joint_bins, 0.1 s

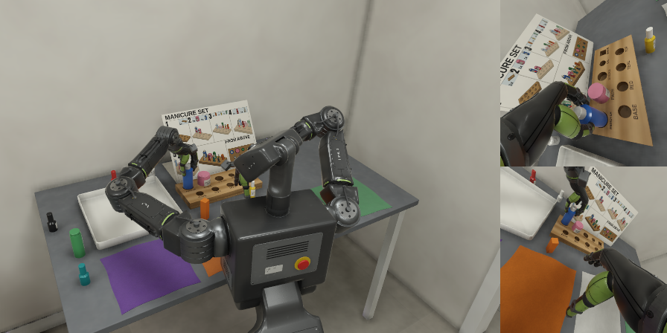R joints 126 15 -83 129 94 -96 115, 295 9 184, 0 0 -100, 100 0 0, 96, tips 15 -12 123, 21 106 124, 4 106 125, -13 107 122, -28 104 102. L joints 90 37 -75 79 88 -68 -6, 597 141 112, 2 3 -100, -69 73 0, 35, tips 15 -19 124, 24 -69 125, 6 -70 126, -10 -43 56, -22 -42 51. Torso joints 273. Base. Camera -775 376 967, 81 -29 -51, -31 -95 5

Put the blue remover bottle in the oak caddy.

128 128 128 128 128 128 128 255 128 128 128 128 128 128 128 128 128 128 128 128 128 128 128 126 128 128 129 127 130 128 54 128 128 128 128 128 128 128 128 128 128 128 128 128 128 128 128 128 128 128
